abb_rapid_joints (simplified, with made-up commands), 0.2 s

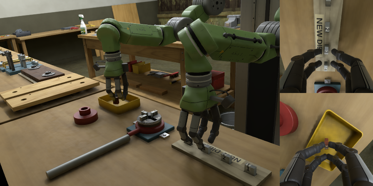R joints 7 -11 59 56 133 130 -91, 498 -252 43, -1 0 -100, -80 -60 0, 4, tips 18 -9 146, 18 11 145, -18 5 145, -18 -4 146. L joints -2 -8 50 62 131 133 -42, 504 179 41, 0 0 -100, 100 8 0, 23, tips 18 20 147, 18 -19 147, -18 -19 146, -18 19 146. Torso joints 788. Base. Camera 927 588 389, -50 -80 -34, -82 56 -10
T_ROB_R: MoveAbsJ [7.4,-11.4,58.9,55.6,133.1,129.9,-91.0], v10, fine, tool0;
T_ROB_R: g_MoveTo 3.6;
T_ROB_R: Set_thumb [18.4,-8.9,145.6];
T_ROB_R: Set_index [18.4,10.7,145.5];
T_ROB_R: Set_middle [-18.4,5.2,145.3];
T_ROB_R: Set_ring [-18.4,-4.3,145.7];
T_ROB_L: MoveAbsJ [-2.5,-7.6,50.3,62.5,131.0,133.1,-42.1], v10, fine, tool0;
T_ROB_L: g_MoveTo 23.1;
T_ROB_L: Set_thumb [18.4,19.7,146.6];
T_ROB_L: Set_index [18.4,-19.4,146.5];
T_ROB_L: Set_middle [-18.4,-19.4,146.5];
T_ROB_L: Set_ring [-18.4,19.4,146.5];
Set_torso [788.1];
Set_base [0.0,0.0,0.0];

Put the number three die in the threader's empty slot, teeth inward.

T_ROB_R: MoveAbsJ [7.4,-11.4,57.1,56.4,134.7,127.4,-89.4], v50, fine, tool0;
T_ROB_R: g_MoveTo 0.0;
T_ROB_R: Set_thumb [18.4,-8.9,144.6];
T_ROB_R: Set_index [18.4,11.7,145.5];
T_ROB_R: Set_middle [-18.4,4.2,145.3];
T_ROB_R: Set_ring [-18.4,-5.3,145.7];
T_ROB_L: MoveAbsJ [-2.5,-7.2,48.6,62.8,132.3,131.1,-40.7], v50, fine, tool0;
T_ROB_L: g_MoveTo 13.8;
T_ROB_L: Set_thumb [18.4,15.2,146.6];
T_ROB_L: Set_index [18.4,-14.7,146.5];
T_ROB_L: Set_middle [-18.4,-14.7,146.5];
T_ROB_L: Set_ring [-18.4,14.7,146.5];
Set_base [-0.1,0.0,0.0];
